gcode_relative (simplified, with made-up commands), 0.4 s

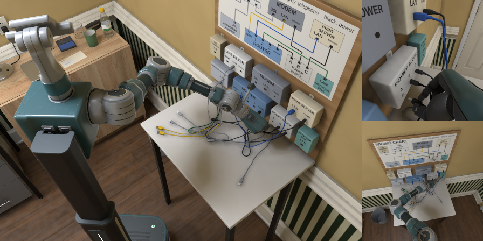R 305 -689 113, 37 -42 -83, -76 -65 -1, 1, tips 19 35 124, 16 56 125, 7 45 63, -10 43 56, -22 42 51. Base. Camera -626 -485 1248, 64 11 -76, 8 -99 -8

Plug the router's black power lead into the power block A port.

G91 G1 X-1.1 Y-7.5 Z3.7 A1.3 B0.8 C7.1 S0.1
M100 (thumb) -1.3 0.0 0.5
